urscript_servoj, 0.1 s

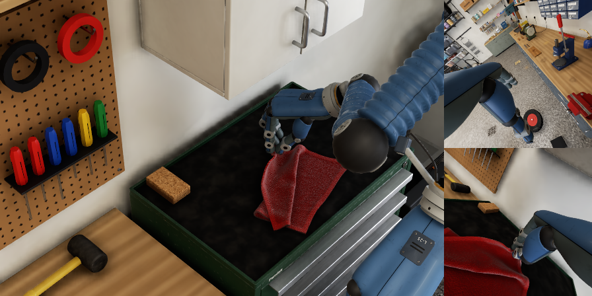R joints 68 2 -39 130 16 74 80, 206 -717 65, 9 -24 -97, 36 -90 25, 0, tips 27 62 198, 39 84 201, 7 82 200, -22 81 194. L joints 126 4 52 85 92 52 -99, 769 -57 460, 0 0 -100, -100 0 0, 154, tips 26 17 196, 37 -167 198, 7 -168 200, -22 -169 194. Torso joints 613. Camera 1415 229 1418, -54 -51 -67, -70 72 1
servoj([1.1820, 0.0313, -0.6759, 2.2653, 0.2861, 1.2871, 1.3918]) # right
rq_move(255) # right
set_thumb([0.027, 0.062, 0.198]) # right
set_index([0.039, 0.084, 0.201]) # right
set_middle([0.007, 0.082, 0.200]) # right
set_ring([-0.022, 0.081, 0.194]) # right
servoj([2.1964, 0.0664, 0.9121, 1.4837, 1.6084, 0.9107, -1.7288]) # left
rq_move(0) # left
set_thumb([0.026, 0.017, 0.196]) # left
set_index([0.037, -0.167, 0.198]) # left
set_middle([0.007, -0.168, 0.200]) # left
set_ring([-0.022, -0.169, 0.194]) # left
set_torso([0.613])

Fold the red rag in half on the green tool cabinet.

servoj([1.0866, -0.0269, -0.5884, 2.3566, 0.5451, 1.5161, 1.3795]) # right
set_thumb([0.030, 0.095, 0.185]) # right
set_index([0.036, 0.062, 0.192]) # right
set_middle([0.008, 0.072, 0.195]) # right
servoj([2.1950, 0.0652, 0.9115, 1.4826, 1.6067, 0.9092, -1.7273]) # left
